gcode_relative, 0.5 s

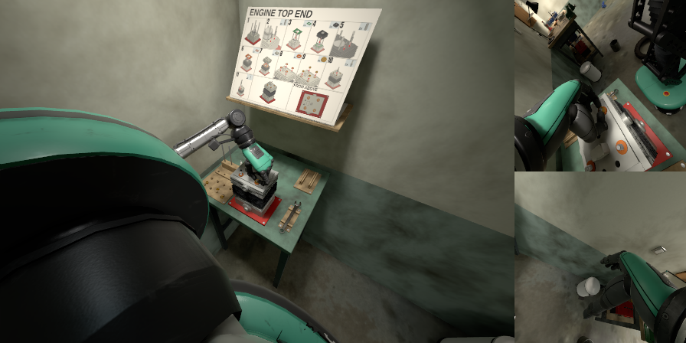R 378 -440 493, 0 0 -100, 100 0 0, 96, tips 15 -12 123, 21 106 124, 4 106 125, -13 107 122, -28 104 102. L 353 326 188, 1 1 -100, -4 100 1, 2, tips 17 -34 106, 18 -58 108, 7 -45 62, -10 -43 56, -22 -42 51. Base. Head 43 45. Camera 64 56 641, 51 48 -71, 68 -73 -1

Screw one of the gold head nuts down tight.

T2 G91 G1 X0.4 Y-1.2 Z1.1 A-0.2 B0.2 C-22.7 S0.0
